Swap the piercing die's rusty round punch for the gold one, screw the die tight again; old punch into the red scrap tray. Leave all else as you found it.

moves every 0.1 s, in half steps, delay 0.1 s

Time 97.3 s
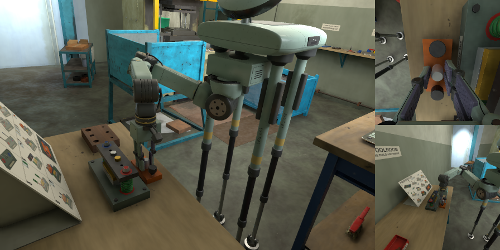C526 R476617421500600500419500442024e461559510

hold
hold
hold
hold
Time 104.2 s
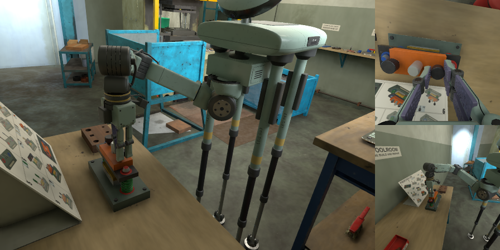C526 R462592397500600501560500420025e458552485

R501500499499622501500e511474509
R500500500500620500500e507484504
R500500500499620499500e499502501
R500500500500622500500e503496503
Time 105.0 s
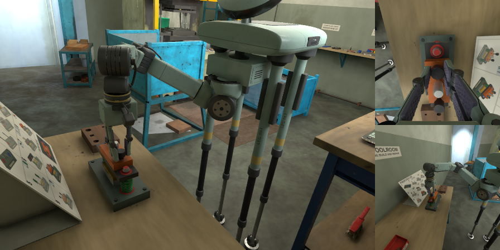C526 R462592397500600500410500456025e461547486

R501500501500622500500e500500500
R501500501500622500500e497504500
R501500501500622500500e499502499
R501500501501620499500e500500500
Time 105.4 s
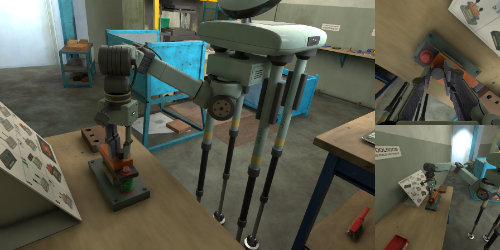C526 R462592397500600500409500541025e460547486

R501500501501620499500e503496500
R501500501500620500500e499504499
R501500501500622500500e501498501
R501500501501620499500e499502499
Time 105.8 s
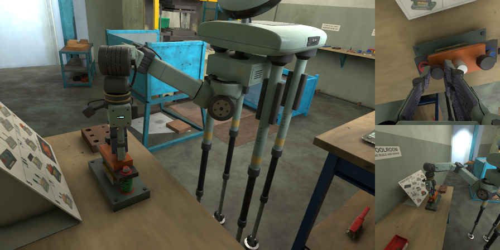C526 R462592397500600500473500596025e460547486

R503500500501622499500e501496499
R503500500500622500500e499504499
R503500500500620500500
R503500500500592500500e508482503
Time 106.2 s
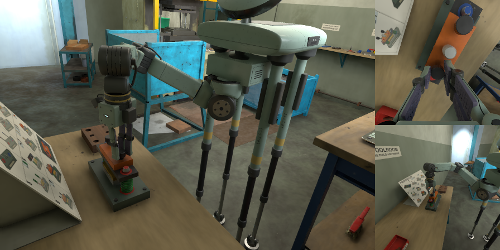C526 R462592397499600500556500583025e461547486

R503500500500550500500
hold
hold
hold
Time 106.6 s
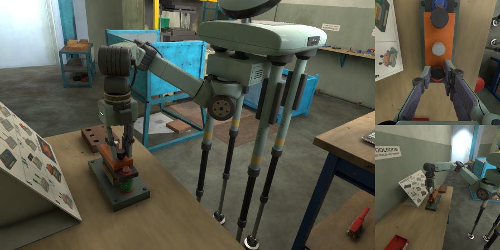C526 R462592397500600500580500560025e462544487

R503500500499500499510
R503500500499500499507
R503500500500498500500
hold
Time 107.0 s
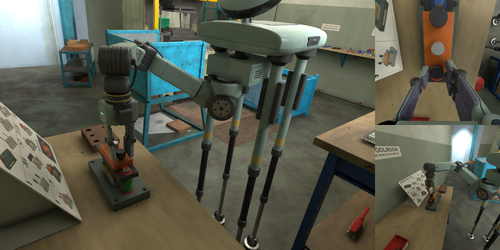C526 R462592397500600500580500560033e462544487

R500500500500474500500
R500500500500428500500
R504500499500392500500
R513498499500382500500
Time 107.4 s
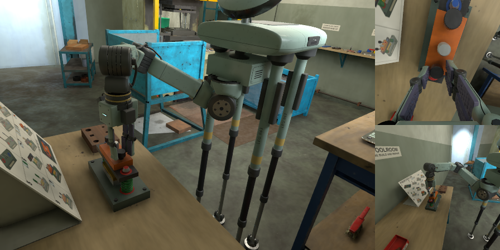C526 R462592397500600500556500583032e461547487

R513500502500378500500e482544487
R504500504501378501500e485542490
R492502500500378500500e496512496
R482500493500380500500
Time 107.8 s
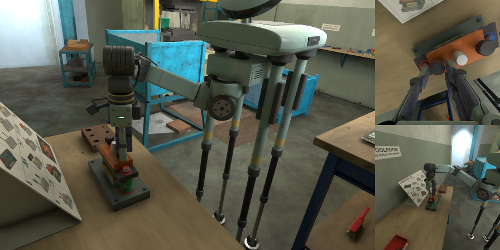C526 R464592398500600500472500596032e457555484

R483498489500380500500e500498489
R493500487500378500500e499502484
R501500496500376500500e503490497
R506500509500378500500
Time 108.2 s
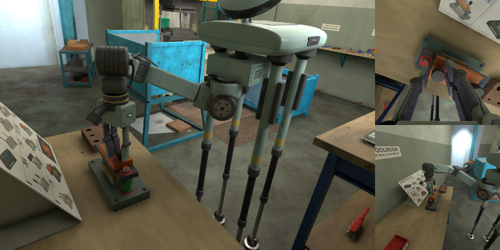C526 R461592395500600500409500541032e457555482

R504500516499378501500e500500514
R503500509500382500500e501498510
R501500501500380500500e503492503
R500500500500376500500e501498499
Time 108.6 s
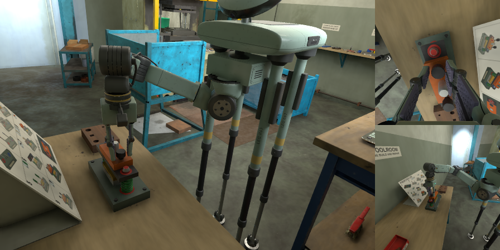C526 R462592398500600500411500455032e457555484

R500500500500380500500e499506499
R500500500500378500500e500500500
R499500499500380500500e500500500
R500500500500380500500e501494501
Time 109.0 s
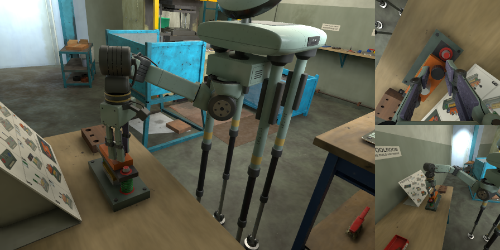C526 R462592397500600500477500403032e457555484

R500500500500378500500
R500500500500378500500e501496501
R500502500500380500500
R500498500500382500500e499504499
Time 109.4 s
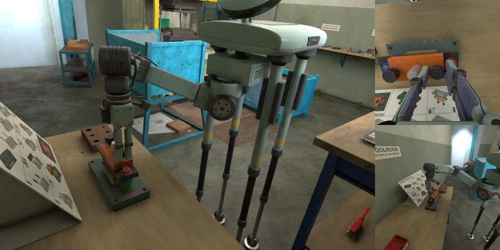C526 R462592397500600500560500420032e457555484

R500500500500404500487e503492503
R500500500500450500500
hold
hold
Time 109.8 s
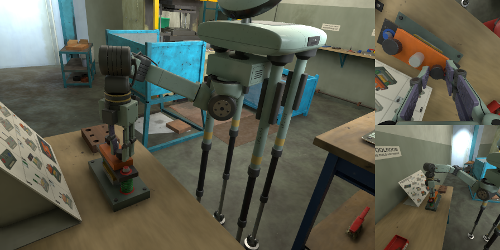C526 R462592397500600500593500463032e457555484

hold
hold
hold
hold
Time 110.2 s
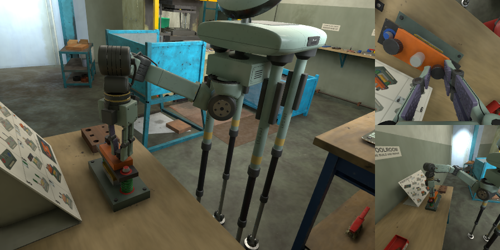C526 R462592398500600500593500462026e457555484

R501500499500500500493
R501500499500500500504
R501500499500526500500
R501500499500572500500
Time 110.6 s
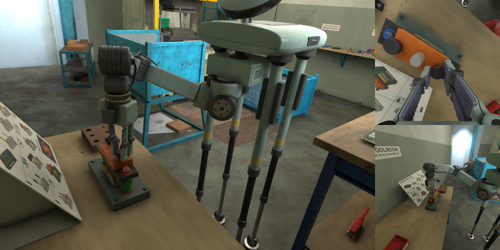C526 R462592398500600500592500461025e457555484

R501500499500608500500e515460510
R501500499500620500500
R501500499500618500500e513472507
R501500499500622500500e507486504
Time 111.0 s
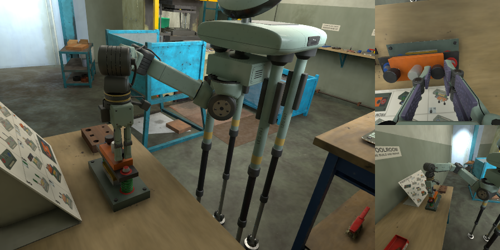C526 R462592397500600500540500408025e460548486

R500500500500620500500e501496501
R500500500500624500500e501496501
R500500500500624500500e497506497
R500500500500620500500e501498499
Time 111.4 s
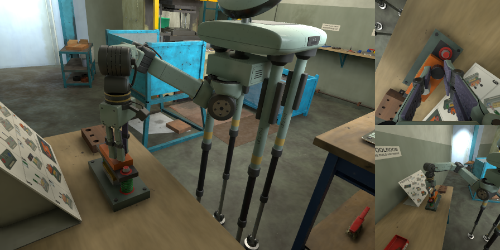C526 R462592397500600500456500410025e461546486

R500500500500622500500e500502500
R501500501500624500500e501496501
R501500501500620500500e497504500
R501500501500624500500e501496501
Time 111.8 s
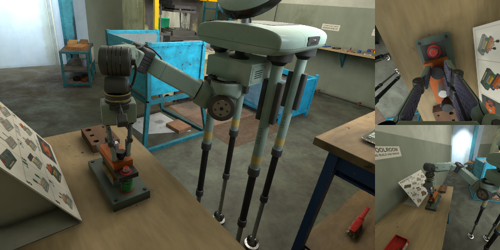C526 R462592397500600500403500477025e461546486

R501500501500622500500e500502500
R501500501501622499500e500502500
R501500501501620499500e499504499
R501500501500620500500e500498500
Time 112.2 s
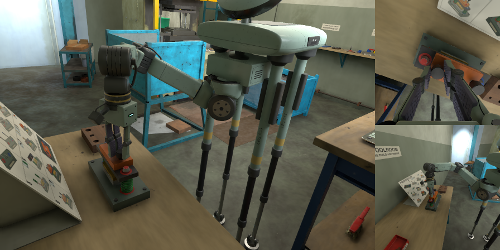C526 R462592397500600500420500560025e461547486

R501500501500622500500e501498501
R501500501500622500500e497504500
R501500501500620500500e500500500
R503500500499620499500e500500500
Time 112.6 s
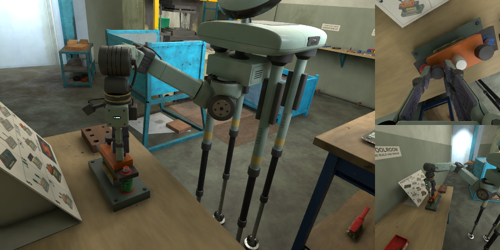C526 R462592397499600500494500600025e461547486

R503500500499622499500e504494501
R503500500499620499500e500500500
R503500500500598500500e497504500
R503500500500548500500
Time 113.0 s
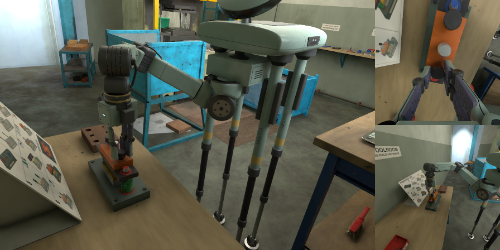C526 R462592397500600500572500569025e461546487

hold
hold
R503500500499498499510
R503500500499498499507
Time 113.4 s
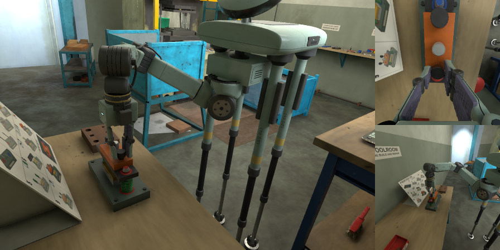C526 R462592397499600500580500560025e461546486

hold
hold
R499500499500492500500
R500500500500452500500
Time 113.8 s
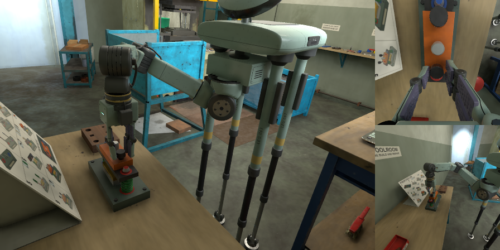C526 R462592397500600500580500561032e460547487

R501500499500408500500
R508500500501382501500
R514500500501380501500e483544486
R510500501500380500500e489530491
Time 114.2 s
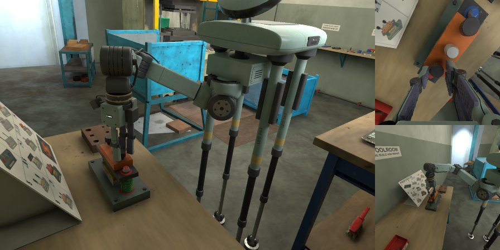C526 R463592397500600500526500597032e458551485

R497502503500380500500e497510500
R487500498500380500500
R482500490500380500500e500500492
R486500486500378500500e500498489
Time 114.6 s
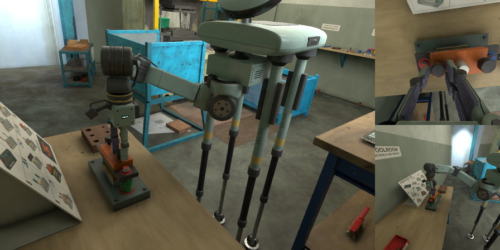C526 R462592397500600500443500582032e457556484

R496500490500378500500e504486493
R506500503500378500500e500500503
R506500514500380500500e503492514
R503500511500380500500e499504510
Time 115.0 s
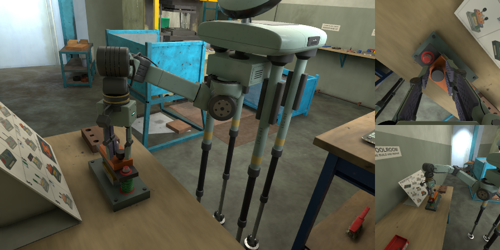C526 R462592396500600500400500508032e457555483

R501498504499378501500e501496504
R501500499500380500500e500502500
R500500500500382500500e503494503
R500500500500382500500e500500500
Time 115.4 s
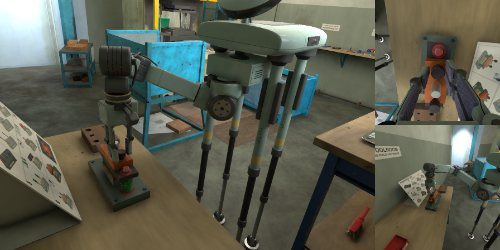C526 R462592397500600500430500429032e457555484

R499500501500380500500e500500500
R500500500500376500500e499504499
R500500500500380500500e499504499
R500500500500378500500e500500500
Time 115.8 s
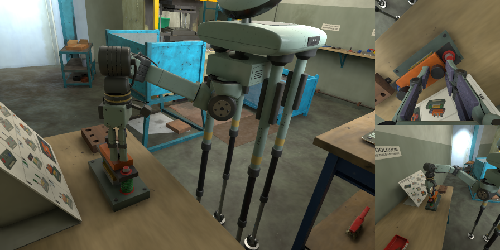C526 R462592397500600500509500400032e457555484

R500500500500378500500e500500500
R500500500500378500500e501496501
R500500500500388500487
R500500500500428500500
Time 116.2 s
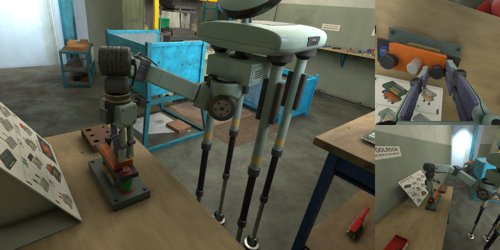C526 R462592397500600500582500443032e457555484

hold
hold
R501500499500500500500
R501500499500500500493
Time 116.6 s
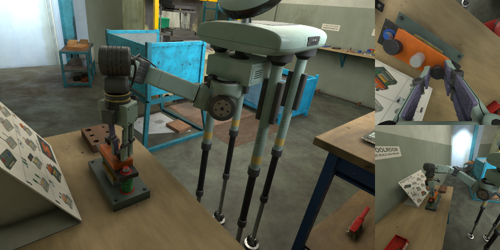C526 R462592398500600500593500462026e456557484

R501500499500508500504
R501500499500548500500
R501500499500594500500e513466510
R501500499500616500500
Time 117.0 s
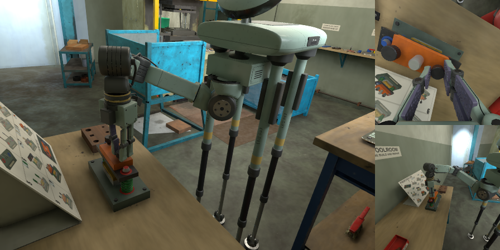C526 R462592398500600500582500443025e457556484

R501500499500622500500
R501500499500620500500
R500500500500622500500e507482504
R500500500500622500500e504490501
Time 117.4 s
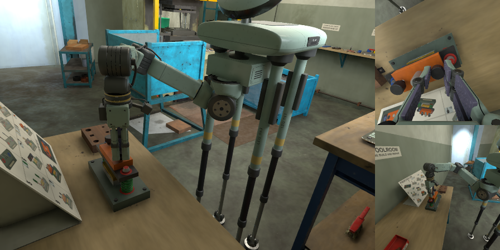C526 R462592397500600500508500400025e460548486

R500500500500620500500e500500500
R500500500500620500500e503494500
R500500500500622500500e499500499
R500500500500622500500e499504499
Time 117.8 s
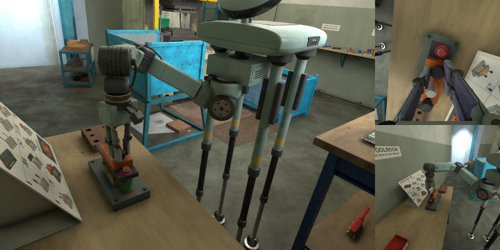C526 R462592397500600500429500430025e461546486

R501500501500620500500e499504499
R501500501500622500500e501498501
R500500503500620500500e501496501
R501500501501622499500e499504499
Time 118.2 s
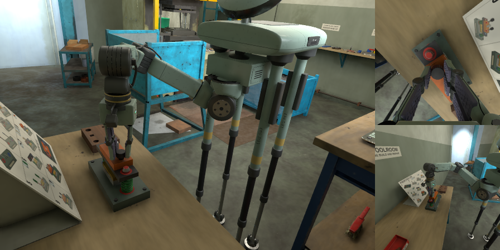C526 R462592397500600500400500510025e461547486

R501500501501620499500e500498500
R501500501501622499500e499502499
R503500503500622500500e501498501
R503500503500620500500e497506500
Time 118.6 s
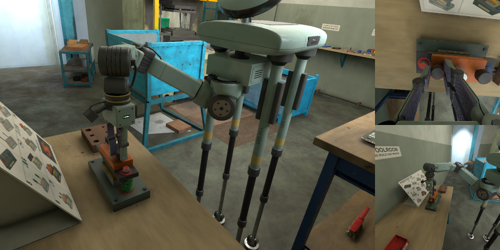C526 R462592397500600500444500583025e460546486

R501500501501620499500e501496501
R503502500500622497500e499502499
R503500500500620500500e500502500
R503500500500620500500e499504499
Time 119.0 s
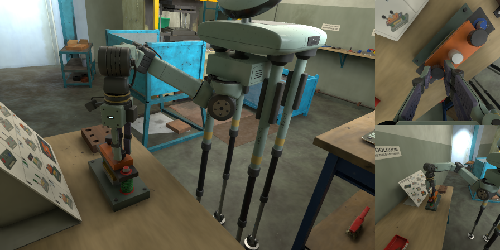C526 R462592397500600500528500596025e461546486

R503500500499612499500
R503500500499570499500
R503500500500528500500
hold
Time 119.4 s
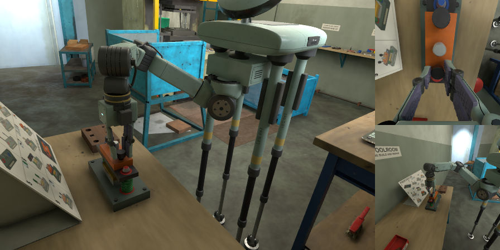C526 R462592398500600500580500560025e461545487

hold
R504500499500498500510
R504500499500498500507
hold
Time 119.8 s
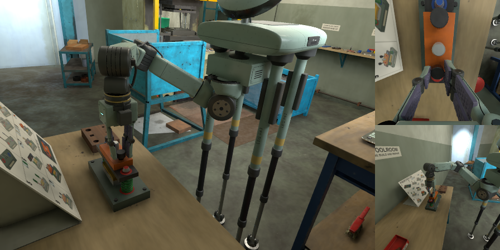C526 R462592397500600500580500560028e462544487

R500500500
R499500501500492500500
R500500500500452500500
R501500499500408500500e482540493
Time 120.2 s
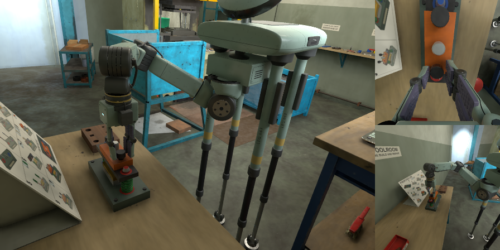C526 R462592398500600500577500564033e462544487

R508502500500382500500
R514502500500380500500
R510500501500380500500
R499500501500378500500e493516496
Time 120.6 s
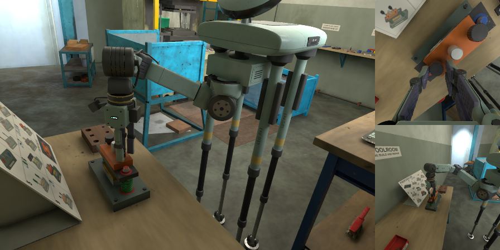C526 R464592397500600500505500600033e458552485

R486500497500380500500
R480498491500380500500e496510487
R487500487500378500500e500500486
R499502490501380501500e503492489
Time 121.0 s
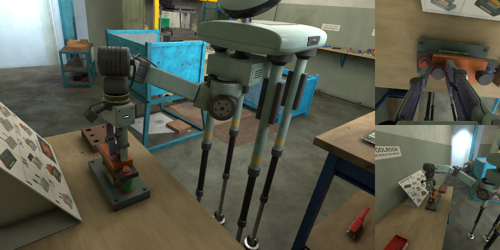C526 R461592396500600500427500568033e456556483

R504500501500378500500e503492503
R504500513500378500500e501498513
R503500514500378500500e503494514
R503500506500380500500e497508503
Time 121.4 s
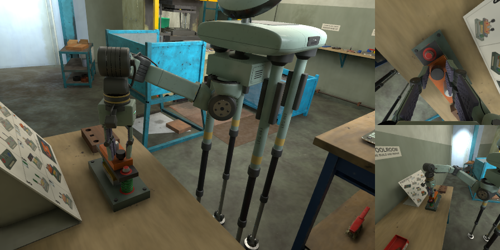C526 R462592397500600500401500487033e457555484

R500500500500378500500e501496501
R499500499500378500500
R500498500500378500500e503494503
R500500500500378500500
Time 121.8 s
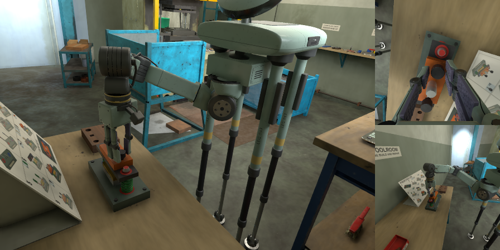C526 R462592397500600500447500415033e457555484

R500500500500380500500e501494501
R500502500500380500500e500498500
R500500500500378500500e500498500
R500500500500380500500e500502500
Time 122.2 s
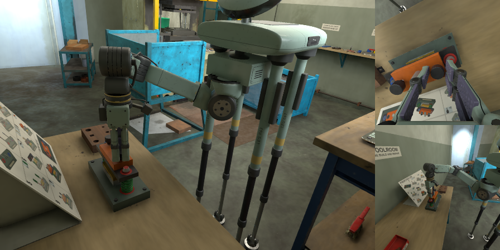C526 R462592397500600500531500405033e457555484

R500500500500378500500e499506499
R500500500500388500486e501496501
R500500500500428500500
R500500500500470500500
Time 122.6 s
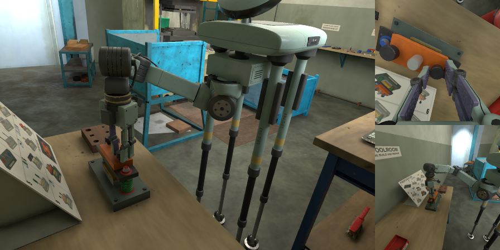C526 R462592397500600500590500457029e457556484

hold
hold
hold
R501500499500508500504
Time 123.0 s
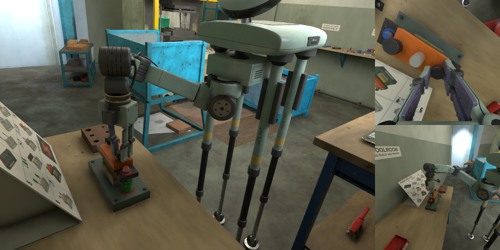C526 R462592398500600500593500463025e457555484

R501500499500550500500
R501500499500594500500e514464509
R501500499500618500500
R501500499500620500500
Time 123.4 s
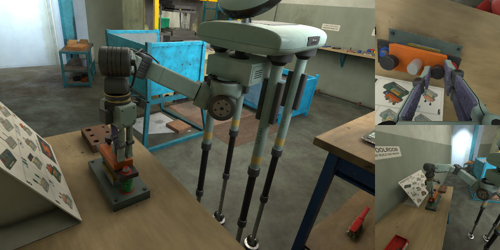C526 R462592398500600500567500426025e458552485

R501500499500620500500e507484504
R501500499500622500500
R500500500500620500500e500500500
R500500500500622500500e497504500
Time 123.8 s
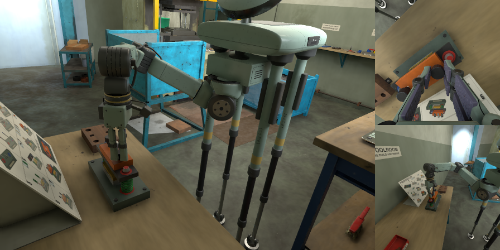C526 R462592397500600500487500401025e461546486

R500500500500622500500e496508499
R500500500500622500500e501498501
R500500500500620500500e500500500
R501500501500622500500e501496501
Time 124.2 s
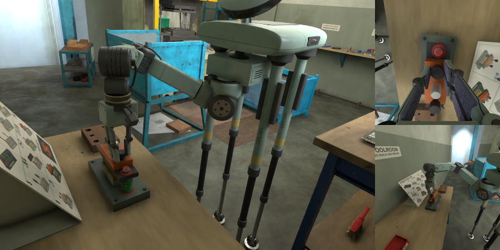C526 R462592397500600500415500447025e460547486

R501500501500620500500e500500500
R501500501500622500500e499504499
R501500501500624500500e500500500
R501500501500622500500e500500500
